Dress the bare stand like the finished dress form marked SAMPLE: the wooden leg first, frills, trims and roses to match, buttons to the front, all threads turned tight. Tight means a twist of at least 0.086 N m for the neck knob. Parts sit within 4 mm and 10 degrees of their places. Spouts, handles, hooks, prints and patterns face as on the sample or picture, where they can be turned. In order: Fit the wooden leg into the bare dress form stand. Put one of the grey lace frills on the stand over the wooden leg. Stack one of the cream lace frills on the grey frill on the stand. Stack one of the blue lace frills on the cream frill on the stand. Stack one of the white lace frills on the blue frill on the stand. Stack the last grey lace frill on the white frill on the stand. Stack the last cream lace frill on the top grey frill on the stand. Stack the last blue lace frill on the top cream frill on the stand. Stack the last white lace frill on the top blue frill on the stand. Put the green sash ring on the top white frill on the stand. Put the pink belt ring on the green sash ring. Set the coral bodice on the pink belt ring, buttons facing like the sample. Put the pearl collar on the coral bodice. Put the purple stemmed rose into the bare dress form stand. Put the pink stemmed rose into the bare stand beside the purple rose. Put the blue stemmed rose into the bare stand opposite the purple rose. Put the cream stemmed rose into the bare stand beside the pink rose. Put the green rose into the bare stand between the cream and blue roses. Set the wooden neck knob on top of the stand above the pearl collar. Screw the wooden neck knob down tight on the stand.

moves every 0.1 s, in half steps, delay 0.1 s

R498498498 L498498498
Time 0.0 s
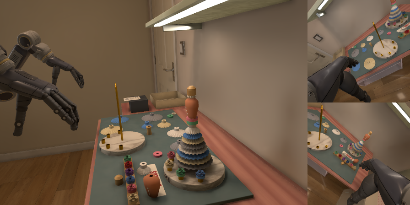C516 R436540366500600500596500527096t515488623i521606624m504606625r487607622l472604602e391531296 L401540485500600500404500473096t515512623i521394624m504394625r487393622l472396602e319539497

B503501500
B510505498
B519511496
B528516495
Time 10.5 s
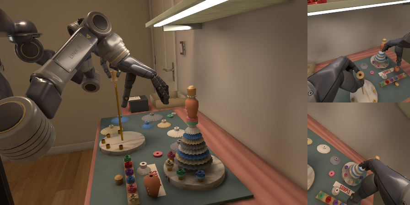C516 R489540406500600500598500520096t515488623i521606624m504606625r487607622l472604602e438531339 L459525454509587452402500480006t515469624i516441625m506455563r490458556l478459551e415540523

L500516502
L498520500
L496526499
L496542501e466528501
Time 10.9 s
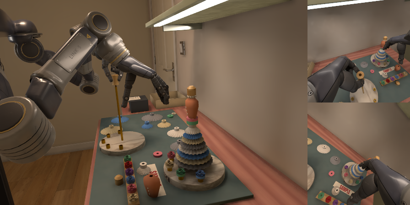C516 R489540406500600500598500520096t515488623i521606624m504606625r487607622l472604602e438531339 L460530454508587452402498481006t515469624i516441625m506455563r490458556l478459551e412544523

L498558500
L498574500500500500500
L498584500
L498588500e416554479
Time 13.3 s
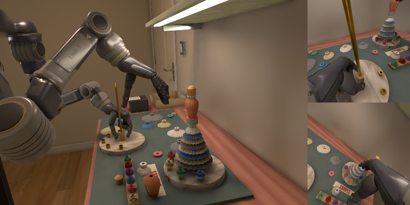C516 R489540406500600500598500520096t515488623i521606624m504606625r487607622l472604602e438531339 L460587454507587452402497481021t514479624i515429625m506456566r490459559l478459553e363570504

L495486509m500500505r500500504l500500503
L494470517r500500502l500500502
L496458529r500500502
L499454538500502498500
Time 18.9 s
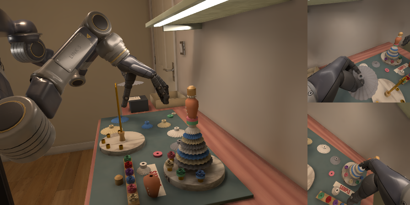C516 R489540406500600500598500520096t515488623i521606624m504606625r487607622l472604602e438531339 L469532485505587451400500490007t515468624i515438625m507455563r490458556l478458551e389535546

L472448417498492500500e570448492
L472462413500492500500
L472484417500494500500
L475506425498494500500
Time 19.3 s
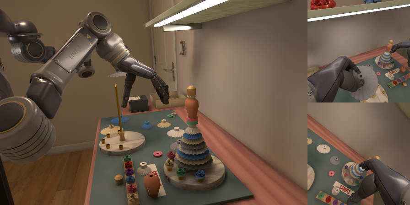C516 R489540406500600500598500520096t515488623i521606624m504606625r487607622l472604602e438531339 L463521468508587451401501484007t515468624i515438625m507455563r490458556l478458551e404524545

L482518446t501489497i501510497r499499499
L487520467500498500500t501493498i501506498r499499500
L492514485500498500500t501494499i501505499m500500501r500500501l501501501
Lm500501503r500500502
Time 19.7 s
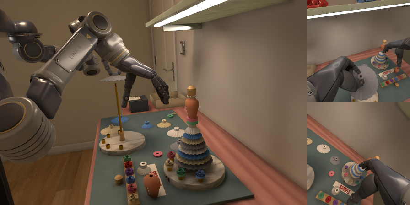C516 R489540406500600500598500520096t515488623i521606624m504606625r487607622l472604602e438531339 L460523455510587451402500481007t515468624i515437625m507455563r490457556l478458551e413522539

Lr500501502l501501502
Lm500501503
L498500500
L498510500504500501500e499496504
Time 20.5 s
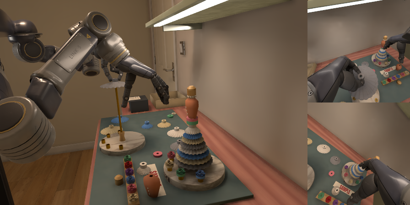C516 R489540406500600500598500520096t515488623i521606624m504606625r487607622l472604602e438531339 L459529455509589455402500480007t516468625i515436626m507456567r490458559l479459553e412523539

L498526498
L498542500
L496560503e464540505
L496576501r500500501e454546506
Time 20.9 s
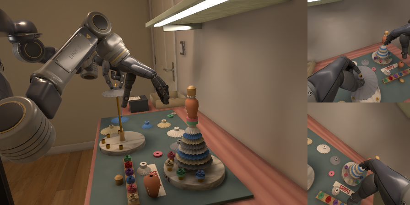C516 R489540406500600500598500520096t515488623i521606624m504606625r487607622l472604602e438531339 L459538455508589456402499480007t516468625i515437626m507456567r490458559l479459553e410527539

L498586500e450550503
L498588500i500507498e447552499
L498588500t501493498i501508498e447548497
L498590500t500491497i501509497m500499499r500499499l500500499e451540495
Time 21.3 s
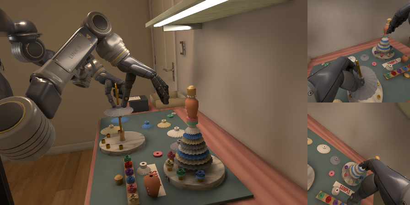C516 R489540406500600500598500520096t515488623i521606624m504606625r487607622l472604602e438531339 L459557455508589455402499481007t516468625i515437626m507456567r490458559l479459554e399538539

L498586500t500493498i501508498e453536495
L498574502t500492498i501509498m500499498r500499498e461526495
L498558502t501490497i502510497l500499499e471518496
L498540500t500494498i501506498e481514497
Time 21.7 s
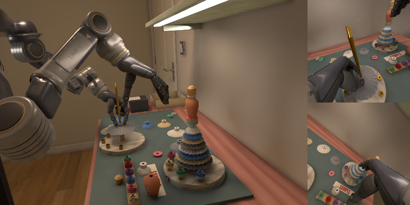C516 R489540406500600500598500520096t515488623i521606624m504606625r487607622l472604602e438531339 L459575455508589456402499480007t516468625i515437626m507455565r490457558l478459553e388546538

L498524500m499500501e490508497
L498510500500498500500r500501501l501501501e496504499
Lt500495499i500504499e500502498
Lt500498500i500502500m501500500r499500500l500500501
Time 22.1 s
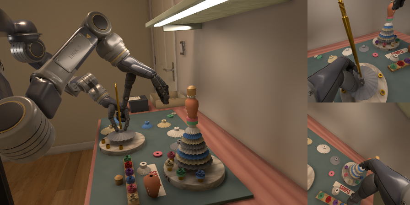C516 R489540406500600500598500520096t515488623i521606624m504606625r487607622l472604602e438531339 L459580455509589456402499480007t516468624i515437625m506455565r490458558l479459553e386548537

Lt500501500i500499500m501500499r500499499l500499499
L498500500t500502500i500498500
Lt500503500i500497500l500500499
Lt500504500i500496500
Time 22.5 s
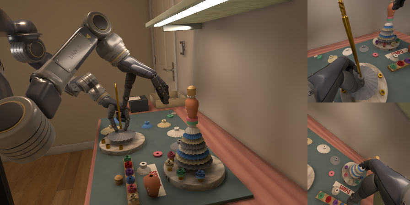C516 R489540406500600500598500520096t515488623i521606624m504606625r487607622l472604602e438531339 L459580455509589456402499480010t516470625i515435625m507455565r490457557l478458552e385548537

Lt500507500i500494500m500502503r500501502l500500502
Li500496500m499501507r500503504l501502505
Lm499501507r500503504l500501504
L498496500m499500505r500502504l501502503
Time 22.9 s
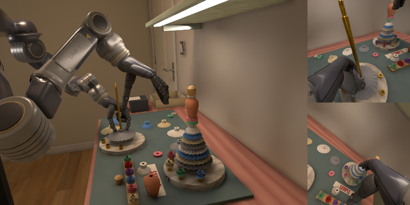C516 R489540406500600500598500520096t515488623i521606624m504606625r487607622l472604602e438531339 L459580455509589456402499480019t515477625i515429626m507457569r490460560l478460555e385548537

L495484507r500500502l501501503
L494470515500502500500m500500502r500500502
L493462521500504500500m500499502r500500502l500500502
L491462525500508500500
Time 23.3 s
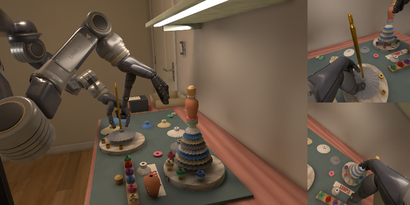C516 R489540406500600500598500520096t515488623i521606624m504606625r487607622l472604602e438531339 L459575457508589456402499481020t515478625i515429626m506457573r490460564l479461558e385547539

L487474536498516500500r500500502e476454544
L481490549498526498500r500499501e455438555
L476504558498532500500e446424558
L473512564496534501500e449410554
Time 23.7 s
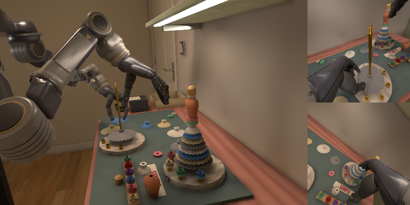C516 R489540406500600500598500520096t515488623i521606624m504606625r487607622l472604602e438531339 L455571466502589454400500496020t515478625i515429626m506456574r490460566l479461559e380537548

L473516568496534501500e456402547
L476518570498534500500e466416531
L478516572498532500500e464452515
L478514572498532500500e460502500
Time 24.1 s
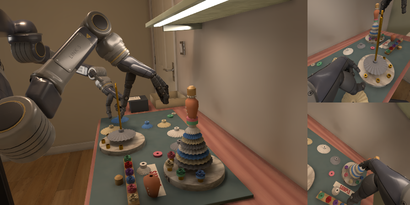C516 R489540406500600500598500520096t515488623i521606624m504606625r487607622l472604602e438531339 L450575482489588454402499521020t515478625i515429626m506456574r490460566l479461559e369518558

L477514568496532501500e462530491
L476516562496530501500
L478520545498526500500
L483522523500518500500
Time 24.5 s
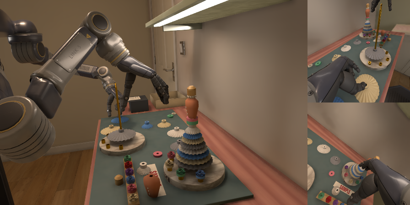C516 R489540406500600500598500520096t515488623i521606624m504606625r487607622l472604602e438531339 L445579497479587455409500542020t515478625i515429626m506456574r490460566l479461559e361521557

L489518508500510500500
hold
hold
hold
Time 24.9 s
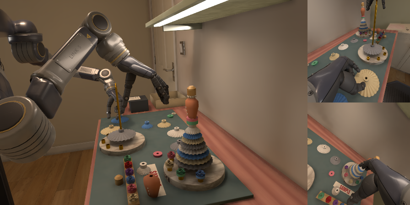C516 R489540406500600500598500520096t515488623i521606624m504606625r487607622l472604602e438531339 L443582499476587456412500548020t515478625i515429626m506456574r490460566l479461559e360524555

hold
L500500498
L499500496
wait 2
L497502496
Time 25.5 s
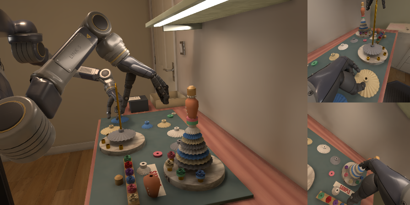C516 R489540406500600500598500520096t515488623i521606624m504606625r487607622l472604602e438531339 L443582499476587456412500548020t515478625i515429626m506456574r490460566l479461559e360524556

L495512491
L492524485
L492528485
L492526485e501510496
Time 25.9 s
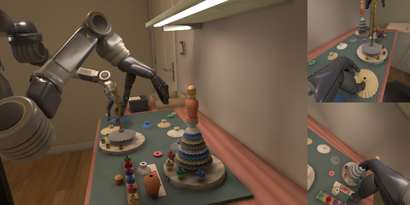C516 R489540406500600500598500520096t515488623i521606624m504606625r487607622l472604602e438531339 L443585497476587456412500548020t515478625i515429626m506456574r490460566l479461559e360526555

L492522487e502506498
L492518489500498500500e499510496
L495510493e490530485
Le484550472
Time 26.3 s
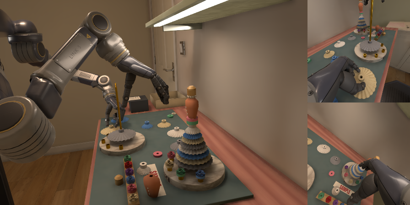C516 R489540406500600500598500520096t515488623i521606624m504606625r487607622l472604602e438531339 L441590494476587456412500547020t515478625i515429626m506456574r490460566l479461559e360528554

L498500500e483558464
L498500500e486560462
Le490560457
Le494556454
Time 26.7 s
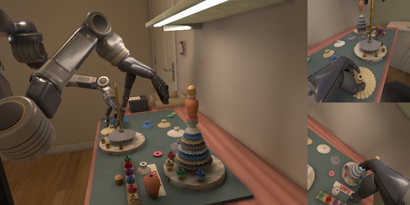C516 R489540406500600500598500520096t515488623i521606624m504606625r487607622l472604602e438531339 L441591494476587456412500547020t515478625i515429626m506456574r490460566l479461559e356540546

Lt500499500i500501500e497554452
Lt500495500i500505500e502542459
L498498500500502500500e505524475
Lt500495500i500506500e505512489
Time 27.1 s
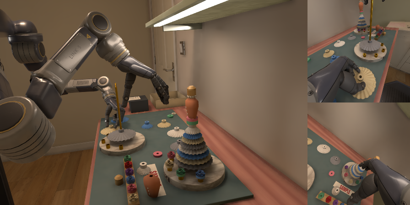C516 R489540406500600500598500520096t515488623i521606624m504606625r487607622l472604602e438531339 L441591494476586456412500547018t515476625i515430626m506456574r490460566l479461559e354552536

L498500498500502498500t500495500i500506500
Lt499496500i500506500
Lt499495500i500507500
Lt499498499i500503499
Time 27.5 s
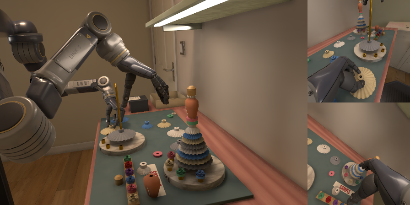C516 R489540406500600500598500520096t515488623i521606624m504606625r487607622l472604602e438531339 L441590494477587456412501548010t516471625i515436626m506456574r490460566l479461559e354553535

Lt500494498i501507497m500500499
L498492500t501489497i502511496m500500497r500500497l500500498
L498476500t501486496i502513496l501500497
L499456496500498500500t501490498i501508498m500500497r500500497
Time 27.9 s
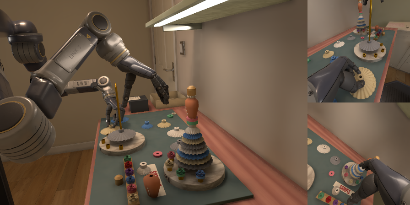C516 R489540406500600500598500520096t515488623i521606624m504606625r487607622l472604602e438531339 L441590494476587456412500548009t515471625i516438625m506456573r490460565l479461559e355553535

L503440490500494500500t501494499i500505499m500500497r500500497l501499497
L505424481500492500500m500500497
L509410475500490500500m500500497r500499498e522474527
L510402470500488500500m500500497l500499499e529468532
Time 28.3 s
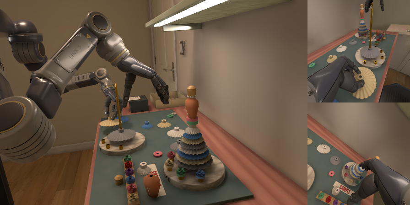C516 R489540406500600500598500520096t515488623i521606624m504606625r487607622l472604602e438531339 L442577492478587455410500545008t515470625i515438626m506456569r491460561l479460555e356551538

L510400468498486500500e535468531
L510402468498484500500i501506498r499499499e541464533
L509402466500484500500t501492498i501508498m500500499l500500499
L509402466500484500500t501491498i501509498m500500498r499499498
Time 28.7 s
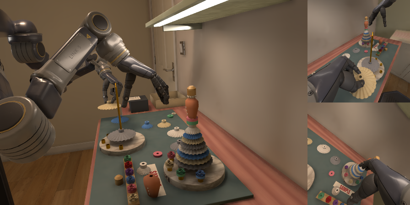C516 R489540406500600500598500520096t515488623i521606624m504606625r487607622l472604602e438531339 L445555485483587453406500535009t515470625i515438626m506456567r490459560l479459554e363543545

L511404464498482500500t502490497i502510497m500500498r500499498l500500498
L515406460498480500500t502489497i502511497m500500498r500499498e569434529
L516408455498480500500t502488496i502512496m500500498r500499498l500499498e576422524
L521422447498480500500i501511496e581424513
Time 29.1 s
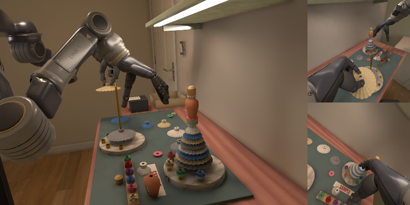C516 R489540406500600500598500520096t515488623i521606624m504606625r487607622l472604602e438531339 L448534477489587452402500522008t515470624i516438626m506456565r490458558l478459552e377530552

L526442438498480500500
L531468433500482500500t501490497i501509497m500499499
L535496432500482500500t501494499i501506499
L528512442498484500500i501505499m500500502r500500501l501501501
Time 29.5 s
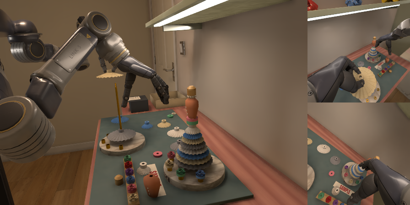C516 R489540406500600500598500520096t515488623i521606624m504606625r487607622l472604602e438531339 L454521464496587451400500508008t515470624i515438625m506455563r490457556l478458551e396515552

L518516459498486498500i501506498m500501503r500501502l501501502
L509512479t502494499
L501506492e507494495
L498502500500498500500m500500501r500500501l500500501
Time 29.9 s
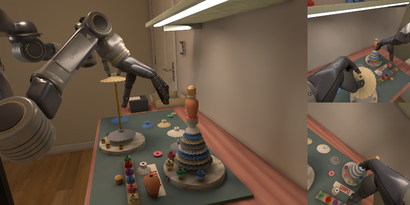C516 R489540406500600500598500520096t515488623i521606624m504606625r487607622l472604602e438531339 L460524454501586450400500498008t515470624i516438625m506456565r490458558l479459553e406512547

Lt501494499
hold
L498506500502500500500
L498518498506500499500
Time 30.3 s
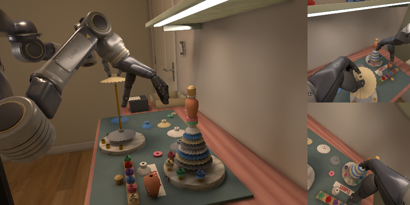C516 R489540406500600500598500520096t515488623i521606624m504606625r487607622l472604602e438531339 L460524454501586450400500497008t516470625i516438625m507456566r490458559l478459554e406511547

L496524499508500499500
L496524499508500499500
L498522500
L498522500
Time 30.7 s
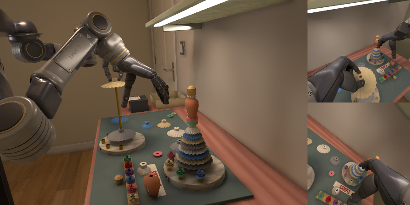C516 R489540406500600500598500520096t515488623i521606624m504606625r487607622l472604602e438531339 L460529454502589454400501497008t516470625i516438625m507456566r490458559l478459554e407512547

L498532500
L498546500
L498564500e478538501
L498578500e472544502
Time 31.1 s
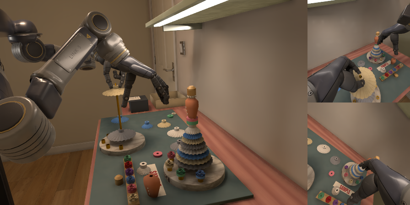C516 R489540406500600500598500520096t515488623i521606624m504606625r487607622l472604602e438531339 L460537454502589455400501497008t516470625i515438625m507456566r490458559l478459554e405518547

L496584501e467550499
L498586500t500494498i500505499m500500501e467550495
L498586500t500493498i501506499e467548493
L498584500e466546491
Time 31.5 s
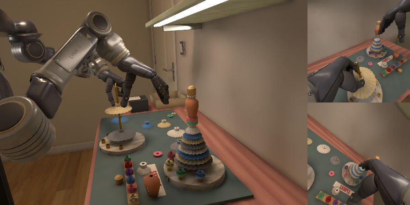C516 R489540406500600500598500520096t515488623i521606624m504606625r487607622l472604602e438531339 L460555454502589454400501497008t516470625i515438625m507456566r490458559l478459554e398528546

L498574500t501495499e471538492
L498560500
L498544500
L498528500
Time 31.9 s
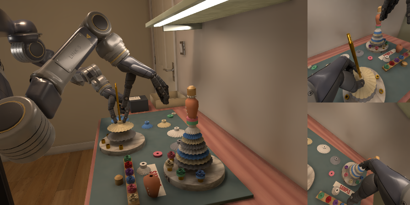C516 R489540406500600500598500520096t515488623i521606624m504606625r487607622l472604602e438531339 L460572454502589454400501497008t515470624i516438626m507456567r490458559l478459554e391537544

L498514500
L498504500500498500500i500505499
L498500500t500497499i500503499
L498500500500502500500t500501500i501500500
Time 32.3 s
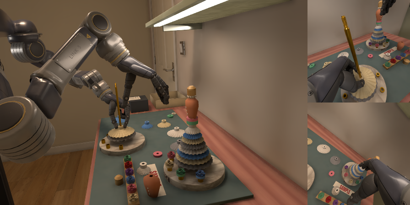C516 R489540406500600500598500520096t515488623i521606624m504606625r487607622l472604602e438531339 L460576454502589454400501497008t516470624i516438626m507456567r490458559l478459554e390539543

Lt500502500i500499500
Lt500503500i500497500
L498498500t500504500i499496500
Lt500506500i500492500m500500502r500500502l500500502
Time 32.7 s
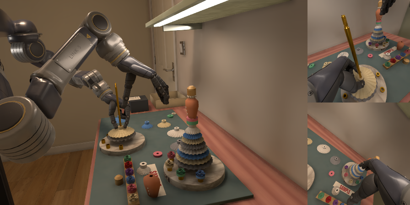C516 R489540406500600500598500520096t515488623i521606624m504606625r487607622l472604602e438531339 L460576454502589455400501498011t515472625i516436626m507456567r490458559l478459554e390539544

Lm500501504r500501504
Lt500502500m500501505r500501504
Lm500500504r500502503l500500502
L497488505m500500503r500501503
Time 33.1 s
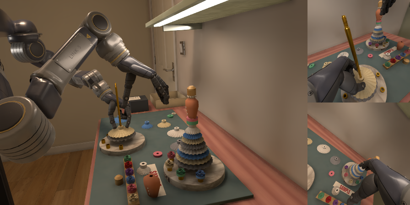C516 R489540406500600500598500520096t515488623i521606624m504606625r487607622l472604602e438531339 L460576455502589454400501498020t515478625i516428626m507457571r490459563l478459556e390539544

L496472513r500500502l500500502
L495460525
L495454533r500500501l501502502e492458529
L493466551500502500500i499501500
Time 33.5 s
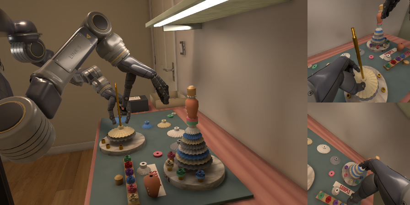C516 R489540406500600500598500520096t515488623i521606624m504606625r487607622l472604602e438531339 L460571457502589454400501498020t515478625i516428626m507457574r490460565l478459558e389535546

L488484570498504500500m500500501l500501501
L482502587498504500500l500500501
L479514596498506500500e416446534
L480520600498506500500e423438527
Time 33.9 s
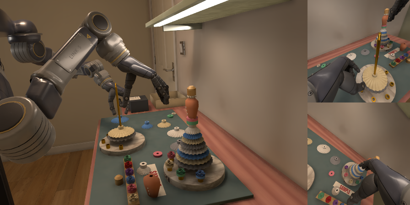C516 R489540406500600500598500520096t515488623i521606624m504606625r487607622l472604602e438531339 L457567472501589454400501500020t515478625i515429626m507457574r490460566l478461559e377526554

L482520600498504500500
L482520600498504500500
L479518598498506500500
L479514598498506500500
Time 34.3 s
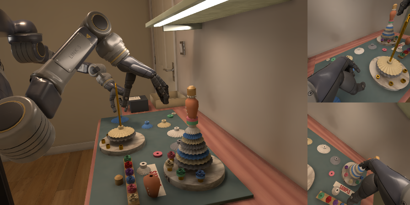C516 R489540406500600500598500520096t515488623i521606624m504606625r487607622l472604602e438531339 L454572495499588452400501503020t515478625i515429626m507457574r490460566l478461560e360515558

L479512598498506500500
L480512600500506500500
L481512598500506500500e480520489
L482514589498506502500e493514493
